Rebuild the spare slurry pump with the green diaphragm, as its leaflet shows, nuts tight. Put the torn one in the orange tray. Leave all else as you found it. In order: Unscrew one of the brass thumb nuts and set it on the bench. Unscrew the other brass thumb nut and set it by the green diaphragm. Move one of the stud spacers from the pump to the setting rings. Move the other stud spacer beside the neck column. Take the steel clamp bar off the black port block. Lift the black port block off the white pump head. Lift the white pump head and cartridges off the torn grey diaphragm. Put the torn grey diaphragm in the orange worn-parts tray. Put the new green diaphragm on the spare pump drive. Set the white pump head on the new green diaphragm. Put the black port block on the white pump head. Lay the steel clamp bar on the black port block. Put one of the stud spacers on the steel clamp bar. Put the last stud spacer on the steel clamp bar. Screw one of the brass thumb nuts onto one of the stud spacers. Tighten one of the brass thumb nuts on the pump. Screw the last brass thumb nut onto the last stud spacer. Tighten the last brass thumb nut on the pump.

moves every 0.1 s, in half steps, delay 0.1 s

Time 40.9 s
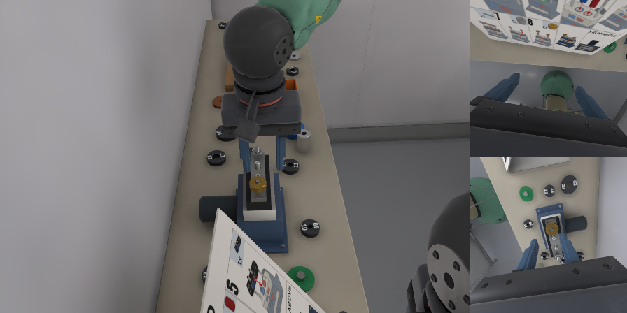C543 R502615372500600501400500509042e593533459 L534603284500600500516500599110e572579169

R492530490498536501500
R498530501500514500500
R501522502
R503510501
hold
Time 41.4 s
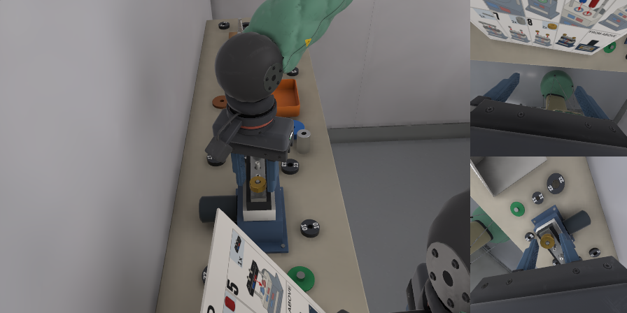C543 R500622370500600500406500534042e590531453 L534603285500600500516500599110e572579169

hold
hold
R503498501500500500460
R503498501500500500460
R503498501498500501460
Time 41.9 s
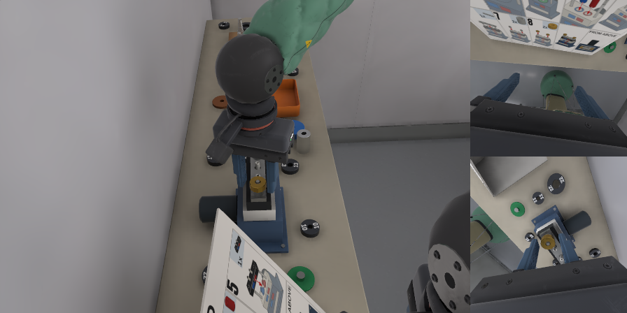C543 R500622370501600500406500533030e589531452 L534603284500600500516500599110e572579169

hold
R501498504501492502500
R501498504501456502500
R501498504500416500500
R499498504498398501500
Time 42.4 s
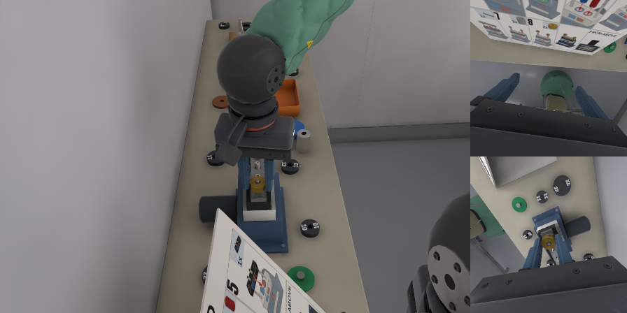C543 R500622370500600500401500511027e589533454 L534603284500600500516500599110e572579169

R499498503498394501500e471554525
R499498503500392500500
R499498503501392502500
R499498503499390503500e474552518
R499498503498392501500
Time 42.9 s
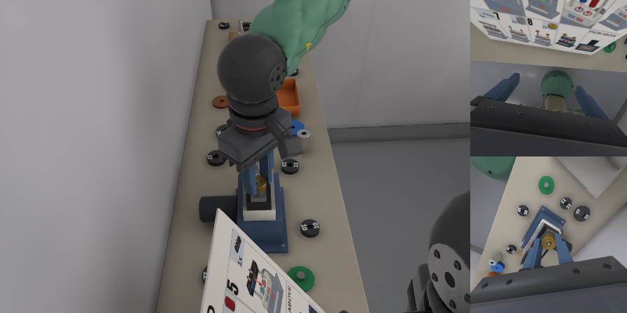C543 R500622370501600500437501422027e584546462 L534603285500600500516500599110e572579169

R499498503498394501500
R497496503499394503500e478546510
R496496501499392503500
R498496501499392503500e480544509
R498496501496392501500
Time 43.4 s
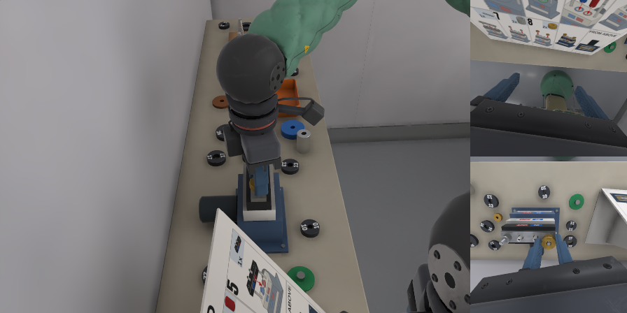C543 R500622370501600501531501405027e580556467 L534603285500600500516500599110e572580169

R498496501496392501500e481540507
R498496501498390501500
R498496501498392501500
R498496501498392501500e482542504
R500496500496392501500
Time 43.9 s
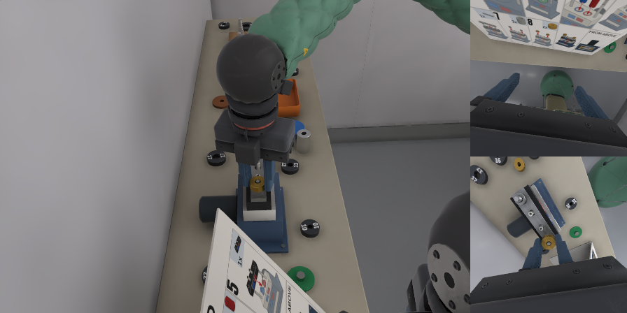C543 R500622370501600501597500476027e577566470 L534603285500600500516500599110e572579169

R500496500498392501500e484536502
R500496500498392501500
R500496500498394501500e482534498
R500496500498392501500
R500496500500394500500e483532495
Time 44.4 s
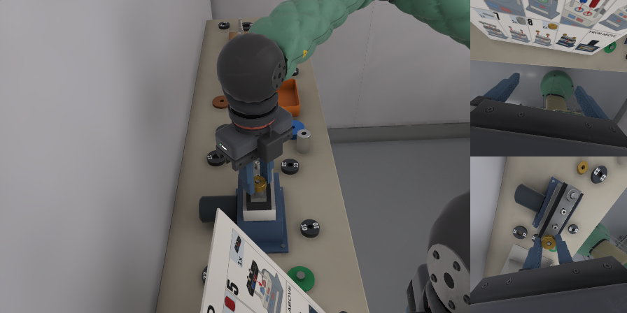C543 R500622370500600501579500562027e575574472 L534603284500600500516500599110e572579169

R502496499500392500500
R502496499500390500500e483532495
R503496501500392500500
R503496501500392500500e485528495
R503496501500400500510
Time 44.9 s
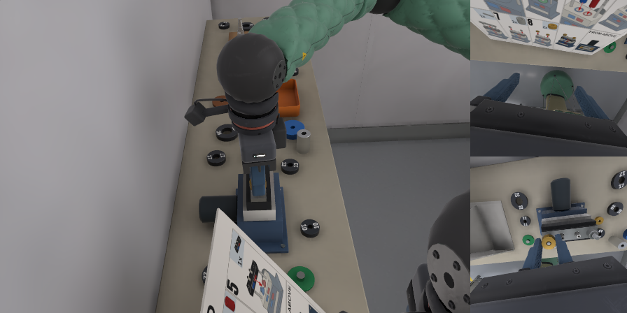C543 R500622370500600500481500598027e572581472 L534603284500600500516500599110e572579169

R501496502500436500507
hold
R503498501500496500500
hold
hold
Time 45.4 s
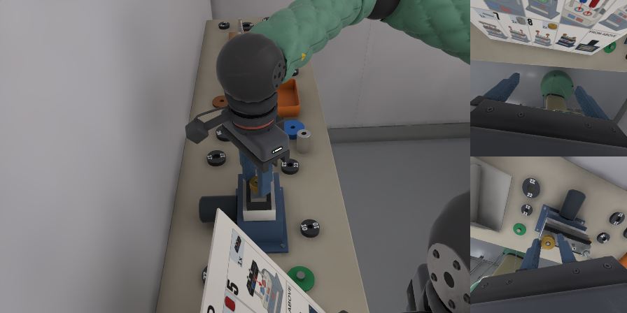C543 R500622370500600500445499584034e572584472 L534603285500600500516500599110e572579169

hold
R503498501500546500500e498494494
R504498501500592500500
R505496502500608500500e502482495
R505496502498608501500
R503496501498608501500e502480493
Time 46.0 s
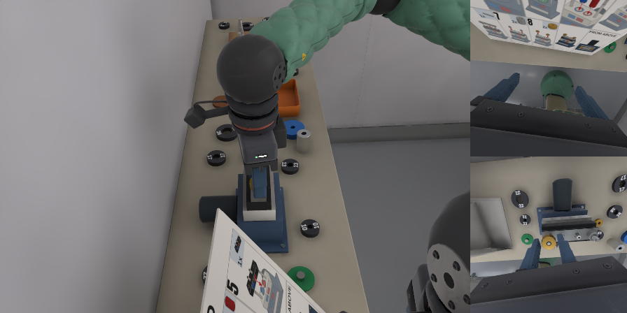C543 R500622370500600501496499600034e573580472 L534603284500600500516500599110e572579169

R503498501500608500500
R503496501500608500500
R503498501500606500500e501480491
R503496501500606500500
R503496501500610500500e502474489
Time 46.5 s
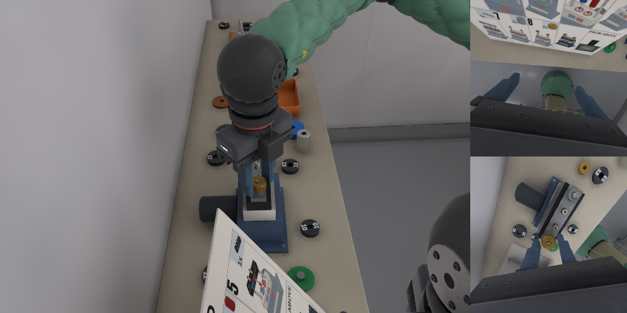C543 R500622370500600500577500564034e575573472 L534603284500600500516500599110e572579169

R503498501500608500500
R503496501500608500500
R503498503501608502500e502476489
R503496503501608502500
R503496501500608500500e503470484
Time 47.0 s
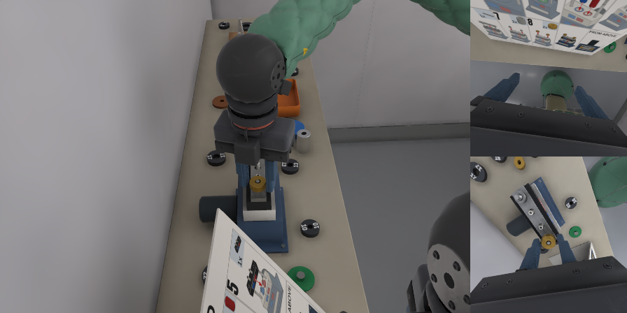C543 R500622370500600500591500458034e578565470 L534603285500600500516500599110e572579169

R501498502500608500500
R503496501500610500500
R503498501500608500500e504470482
R503496501501608502500
R503496501501606502500
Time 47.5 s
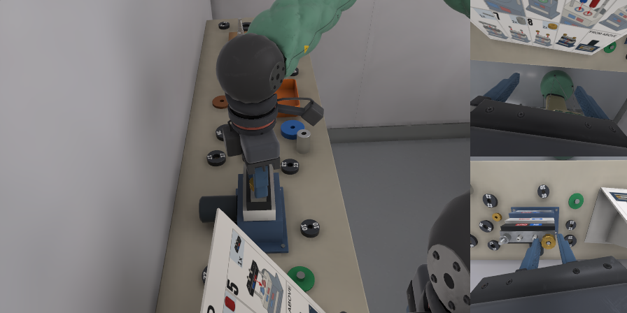C543 R500622370501600500511500401034e581555467 L534603285500600500516500599110e572579169

R503496501500608500500e505468477
R501496504500608500500
R503496501500606500500
R503498501500606500500e504464469
R503498501500608500500
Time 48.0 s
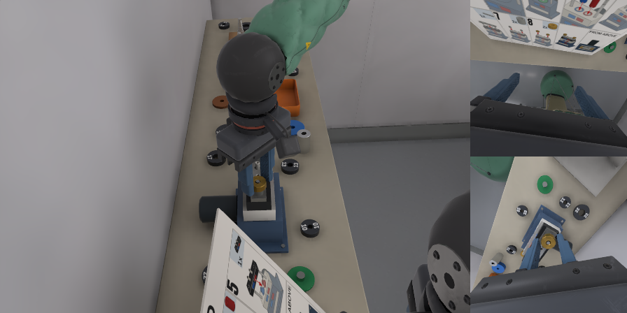C543 R500622370500600500421500439034e585545462 L534603284500600500516500599110e572579169

R503496501500598500500
R503496501500564500500
hold
hold
R503498503500500500466
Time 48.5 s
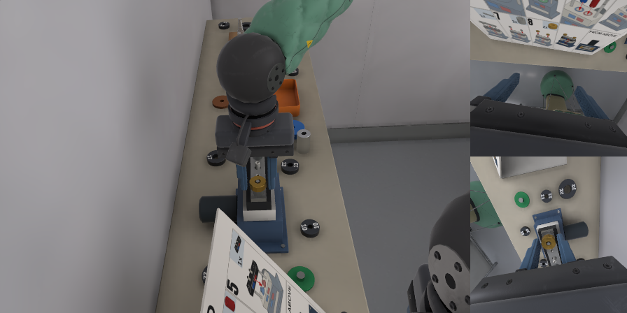C543 R500622370500600500400500503034e588536457 L534603284500600500516500599110e572579169

hold
hold
hold
R503496501501492502500
R503496501501452502500e482524504
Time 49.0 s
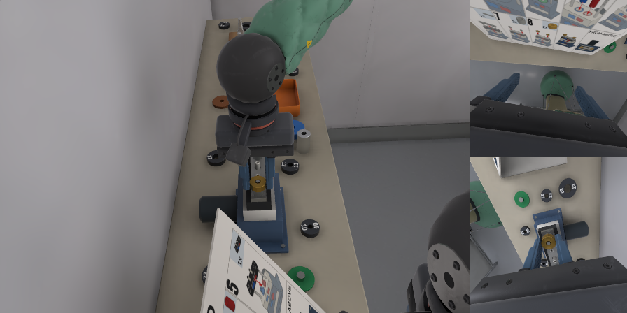C543 R500622370500600500400500502027e588536457 L534603285500600500516500599110e572579169

R503496501500412500500
R503496501498392501500
R503496501498388501500e471554521
R503496501498390501500
R503496501498390501500
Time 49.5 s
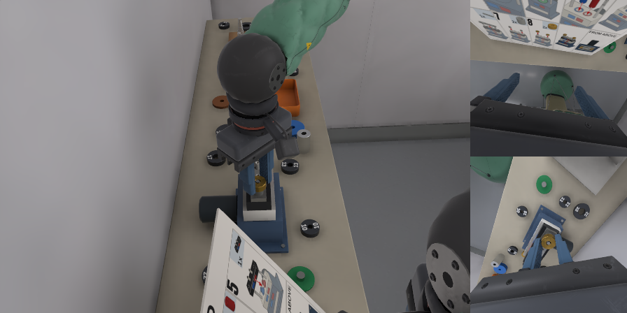C543 R500622370500600500434500425027e585545463 L534603285500600500516500599110e572579169

R503496501498390501500e474548511
R503496501500388500500
R503496501500388500500
R503496501500388500500e477548506
R503496501499390498500
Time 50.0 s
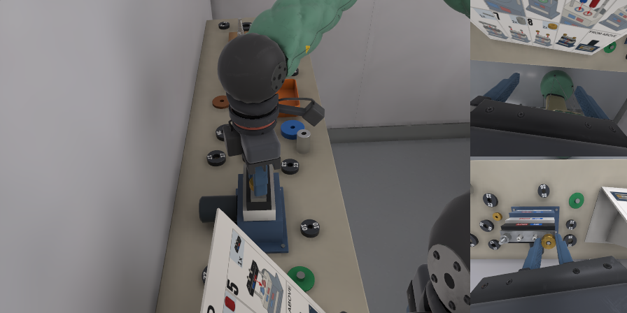C543 R500622370500600500531500405027e580557468 L534603284500600500516500599110e572579169

R503496501499390498500e478542504
R503496501498390501500
R503496501498390501500e480542503
R503496501499390498500
R503496501500388500500e480538498
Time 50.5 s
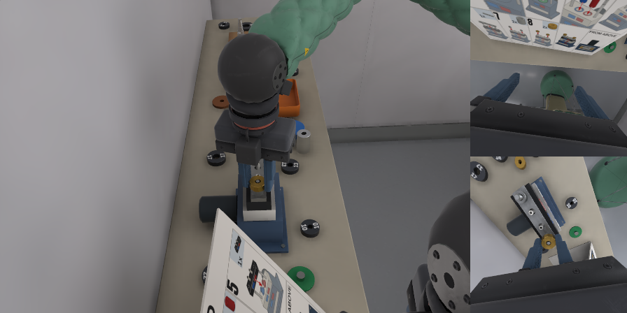C543 R500622370500600500598500479027e577566471 L534603284500600500516500599110e572579169

R503496501500390500500
R503496501500390500500e482534498
R503496501500388500500
R503496501500388500500e483532495
R501496502500390500500
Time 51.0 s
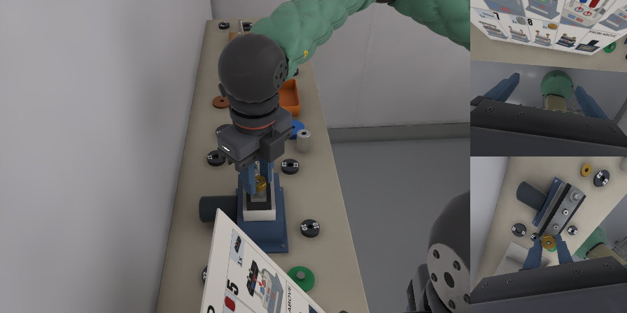C543 R500622370500600500567500574027e574575472 L534603285500600500516500599110e572579169

R501496502500390500500e483532493
R501496502500390500500
R501496502500388500500e485528495
R501496502500388500500
R501496502500394500510
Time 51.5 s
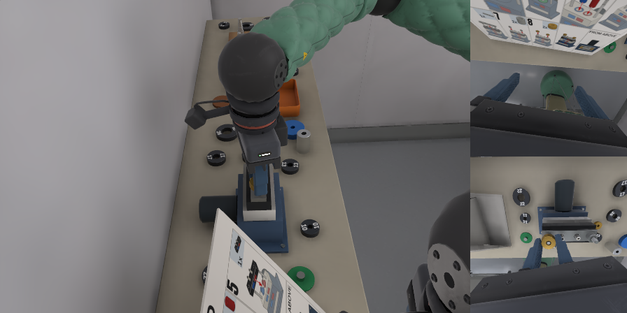C543 R500622370500600500470500595027e572582473 L534603285500600500516500599110e572579169

R503496501500434500507
R503496501500478500500
hold
hold
hold
R503498501500548500500e497490492
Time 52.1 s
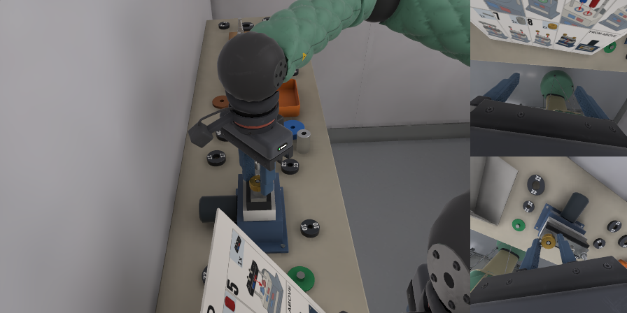C543 R500622370500600500435500576034e571585473 L534603285500600500516500599110e572579169

R501498502500594500500
R503496501500610500500e499480490
R503498501500608500500
R503496501500610500500e502480493
R503498501500612500500
